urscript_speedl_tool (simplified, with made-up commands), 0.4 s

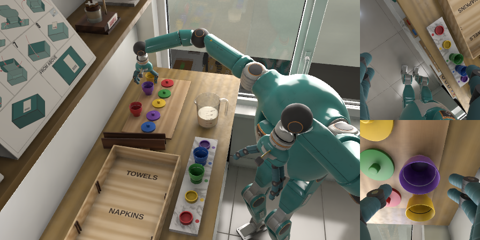R -215 1069 1496, 2 98 21, -99 0 11, 79, tips 0 -49 145, 12 48 147, -12 47 147. L 192 759 596, -28 96 6, -63 -23 74, 126, tips 0 75 145, 12 -74 147, -12 -74 147. Base. Camera 1170, -2 67 74, 100 3 0

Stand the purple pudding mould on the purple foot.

right: speedl(in_tool([0.006, -0.004, 0.063, 0.00, 0.00, 0.00]), a=5)
right: rq_move(116)
right: set_thumb([0.000, 0.011, 0.000])
right: set_index([0.000, -0.014, 0.000])
right: set_middle([0.000, -0.012, 0.000])
left: speedl(in_tool([0.000, 0.000, 0.000, 0.00, 0.00, 0.00]), a=5)
left: rq_move(0)
left: set_thumb([0.000, 0.000, 0.000])
left: set_index([0.000, 0.000, 0.000])
left: set_middle([0.000, 0.000, 0.000])
set_base([0.000, 0.000, 0.000])
